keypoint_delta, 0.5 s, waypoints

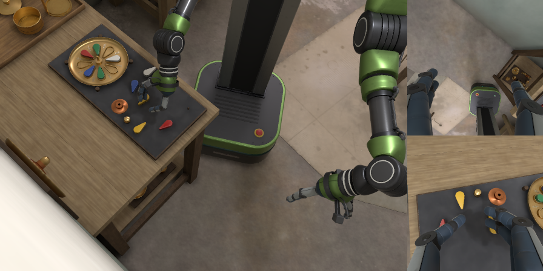R -109 1168 643, -50 84 -22, -61 -17 77, 33, tips 0 -26 145, 12 25 147, -12 25 146. L 367 972 252, -2 100 -8, -98 0 21, 126, tips 0 75 145, 12 -74 147, -12 -74 147. Base. Camera 1264, 6 91 41, 100 -7 0

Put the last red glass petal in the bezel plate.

R562531471523498478501498470t500500500i500500500m500500500 L501500500499500499499500499 B500500500
